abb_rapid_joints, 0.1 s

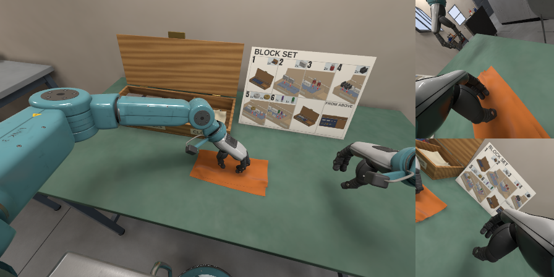R joints 98 76 -94 140 -127 73 -109, 420 -271 128, 0 0 -100, 100 0 0, 34, tips 15 22 124, 21 71 125, 4 72 125. L joints 86 27 -96 94 97 -47 -32, 451 3 26, 0 1 -100, 3 100 1, 34, tips 15 -22 124, 21 -72 125, 5 -72 126. Torso joints 297. Base. Head 12 48. Camera 149 16 491, 66 14 -74, 21 -98 0
T_ROB_R: MoveAbsJ [98.1,75.5,-93.6,140.3,-127.0,73.4,-109.2], vmax, fine, tool0;
T_ROB_R: g_MoveTo 34.0;
T_ROB_R: Set_thumb [15.3,22.4,124.4];
T_ROB_R: Set_index [20.9,71.1,125.2];
T_ROB_R: Set_middle [3.8,71.8,124.8];
T_ROB_L: MoveAbsJ [85.9,26.7,-95.5,94.0,97.2,-47.2,-31.6], vmax, fine, tool0;
T_ROB_L: g_MoveTo 34.4;
T_ROB_L: Set_thumb [15.0,-22.3,124.4];
T_ROB_L: Set_index [20.9,-71.5,125.5];
T_ROB_L: Set_middle [4.6,-71.8,125.7];
Set_torso [297.3];
Set_base [0.0,0.0,0.0];
Set_head [12.1,47.9];

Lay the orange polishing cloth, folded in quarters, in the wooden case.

T_ROB_R: MoveAbsJ [98.1,76.7,-93.5,140.6,-126.8,73.0,-110.0], vmax, fine, tool0;
T_ROB_R: g_MoveTo 34.6;
T_ROB_R: Set_thumb [15.3,22.3,124.9];
T_ROB_R: Set_middle [3.8,72.1,125.4];
T_ROB_L: MoveAbsJ [85.7,26.4,-96.7,93.3,97.3,-46.0,-32.2], vmax, fine, tool0;
T_ROB_L: g_MoveTo 34.3;
T_ROB_L: Set_thumb [14.9,-21.9,124.5];
T_ROB_L: Set_index [20.7,-72.2,125.3];
T_ROB_L: Set_middle [4.2,-72.5,125.2];
